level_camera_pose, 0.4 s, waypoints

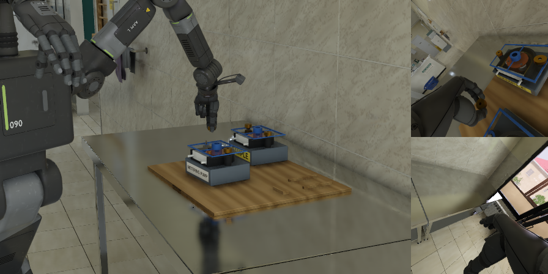R -273 165 1190, 0 100 0, 77 0 -64, 96, tips 15 -12 123, 21 106 124, 4 106 125, -13 107 122, -28 104 102. L 12 469 2087, -1 100 1, 4 1 -100, 18, tips 15 -30 124, 24 -62 125, 6 -63 125, -10 -41 57, -22 -41 51. Camera 616, 0 23 97, 100 2 0
R432541548500600500577500436096t500500500i500500500m500500500r500500500l500500500 L503617772499600501504501400018t500500500i500500500m500500500r500500500l500500500

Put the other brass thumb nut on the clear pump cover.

L498620757500600500499500400003t501488497i499506498m500505498r499499499l500499499
